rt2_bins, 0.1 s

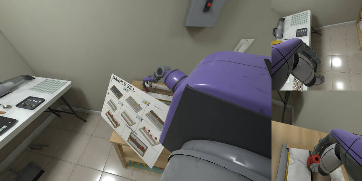R 439 -563 58, 0 0 -100, 100 -4 0, 17, tips 14 31 124, 24 63 125, 6 64 125, -10 40 60. L 558 292 504, -37 21 -91, -79 44 42, 30, tips 15 -24 125, 23 -69 125, 6 -69 125, -10 -40 66. Base. Head -49 41. Camera 121 -63 550, 50 -56 -66, -75 -66 0

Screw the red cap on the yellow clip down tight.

0 128 128 128 128 127 89 250 128 128 128 128 128 128 128 128 128 128 128 128 128 128 128 128 128 128 176 128 128 128 128 128 128 128 128 128 128 128 128 128 128 128 128 128
